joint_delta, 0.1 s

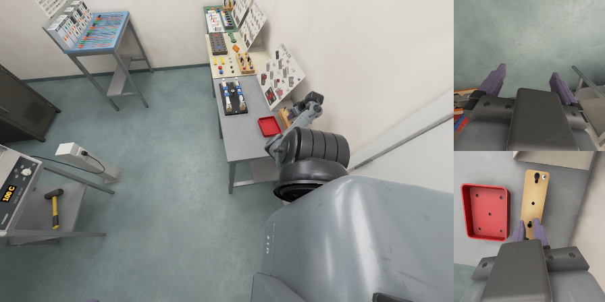R joints 2 30 125 71 -28 -89 -45, -79 -813 938, 22 -27 -94, -77 -64 0, 19. L joints 29 -2 14 75 -32 -106 20, 579 275 968, 0 0 -100, 0 -100 0, 94. Torso joints 557. Base. Head -77 60. Camera 175 -65 1673, 11 -49 -87, -98 -22 0

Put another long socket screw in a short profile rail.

R500500500500500500500481 E500500
